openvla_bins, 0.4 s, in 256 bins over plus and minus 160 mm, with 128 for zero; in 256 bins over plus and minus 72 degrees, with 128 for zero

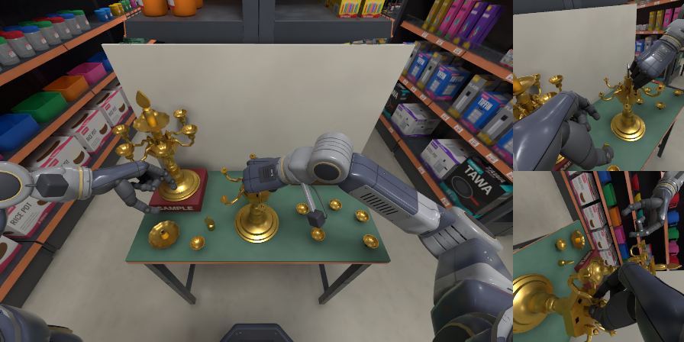R 5 44 542, -5 20 98, -99 9 -7, 1, tips 15 35 124, 16 56 125, 6 45 63, -10 42 56, -22 42 51. L -211 59 465, 52 63 58, -40 78 -48, 32, tips 15 -14 124, 15 -79 125, 6 -43 74, -10 -40 66, -21 -39 59. Base. Head 0 47. Camera 672, 0 -68 -73

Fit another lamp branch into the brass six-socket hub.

128 134 136 128 127 127 0 128 128 128 128 128 128 128 128 128 128 128 128 128 128 128 128 128 128 128 128 128 85 128 128 128 128 128 128 128 128 128 128 128 128 128 128 128 128 128 128 128 128
